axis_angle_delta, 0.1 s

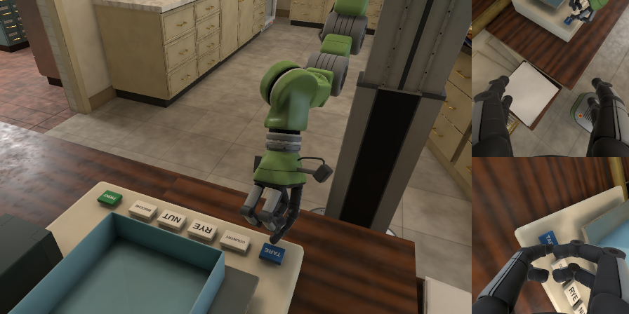R 708 -204 1008, 50 13 -85, 82 -37 43, 0, tips 0 0 147, 18 11 108, -18 11 108, -18 -11 108. L 583 141 1170, 33 -44 -83, -82 -57 -2, 126, tips 18 74 147, 18 -74 147, -18 -74 147, -18 74 147. Camera 1081 -131 1449, -75 -30 -59, -38 92 2

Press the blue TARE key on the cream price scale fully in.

right position: 0.4 0.1 -0.4; thumb: 0.0 0.0 0.0; index: 0.0 0.0 0.0; middle: 0.0 0.0 0.1; ring: 0.0 0.0 0.1
left position: 0.0 0.0 0.0
